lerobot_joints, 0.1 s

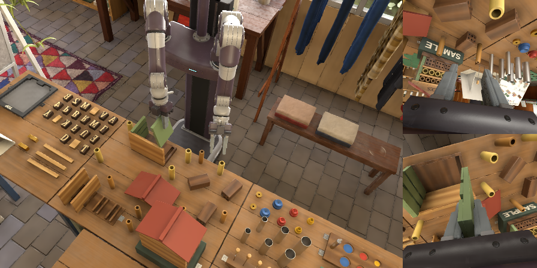R joints -34 42 9 86 6 30 32, 479 112 257, 16 17 -97, 4 98 18, 18. L joints 26 20 41 111 0 -37 0, 457 379 226, 63 30 -71, -43 90 0, 44. Torso joints 832. Base. Camera 1193 628 1352, -55 -25 -80, -49 87 6
{"right_j1.pos": -34.4, "right_j2.pos": 41.9, "right_j3.pos": 8.7, "right_j4.pos": 86.1, "right_j5.pos": 6.0, "right_j6.pos": 30.2, "right_j7.pos": 32.5, "right_grip.pos": 19, "left_j1.pos": 25.7, "left_j2.pos": 20.2, "left_j3.pos": 41.2, "left_j4.pos": 111.0, "left_j5.pos": -0.3, "left_j6.pos": -37.0, "left_j7.pos": 0.2, "left_grip.pos": 47, "t1.pos": 832.2, "forward.pos": 0.0, "left.pos": 0.0, "turn_left.pos": 0.0}

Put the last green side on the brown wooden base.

{"right_j1.pos": -34.4, "right_j2.pos": 41.4, "right_j3.pos": 9.0, "right_j4.pos": 86.7, "right_j5.pos": 6.1, "right_j6.pos": 29.4, "right_j7.pos": 32.4, "right_grip.pos": 10, "left_j1.pos": 25.6, "left_j2.pos": 20.1, "left_j3.pos": 41.2, "left_j4.pos": 111.1, "left_j5.pos": -0.2, "left_j6.pos": -37.1, "left_j7.pos": 0.1, "left_grip.pos": 47, "t1.pos": 832.2, "forward.pos": 0.0, "left.pos": 0.1, "turn_left.pos": 0.0}
